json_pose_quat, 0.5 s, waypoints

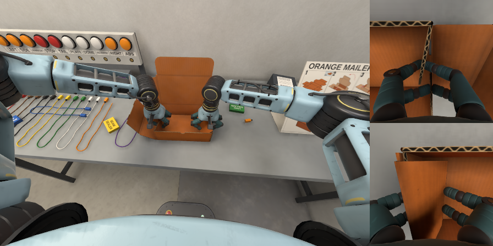R 474 -70 16, 0 1 -100, -2 100 0, 37, tips 19 -26 111, 19 27 112, -19 27 111, -19 -27 111. L 478 148 27, 14 0 -99, 0 100 0, 0, tips 18 -7 123, 19 -21 130, -19 -7 104, -19 7 104. Base. Head 4 53. Camera 126 4 501, 60 4 -80, 6 -100 0
{"right": {"position": [0.474, -0.070, 0.016], "rotation": [0.002, -0.010, 1.000, 0.003], "gripper": 0.037, "thumb": [0.019, -0.026, 0.111], "index": [0.019, 0.027, 0.112], "middle": [-0.019, 0.027, 0.111], "ring": [-0.019, -0.027, 0.111]}, "left": {"position": [0.478, 0.148, 0.027], "rotation": [0.071, 0.000, 0.998, -0.001], "gripper": 0.000, "thumb": [0.018, -0.007, 0.123], "index": [0.019, -0.021, 0.130], "middle": [-0.019, -0.007, 0.104], "ring": [-0.019, 0.007, 0.104]}, "base": [0.000, 0.000, 0.000], "head": [0.063, 0.923]}

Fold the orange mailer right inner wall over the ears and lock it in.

{"right": {"position": [0.474, -0.075, 0.012], "rotation": [0.002, -0.012, 1.000, -0.001], "gripper": 0.026, "thumb": [0.019, -0.021, 0.108], "index": [0.019, 0.018, 0.107], "middle": [-0.019, 0.018, 0.108], "ring": [-0.019, -0.018, 0.108]}, "left": {"position": [0.479, 0.148, 0.025], "rotation": [0.062, -0.005, 0.998, -0.002], "thumb": [0.019, -0.019, 0.114], "index": [0.019, -0.008, 0.127], "middle": [-0.019, 0.001, 0.100], "ring": [-0.019, -0.001, 0.099]}, "base": [0.000, 0.000, 0.001], "head": [0.064, 0.924]}
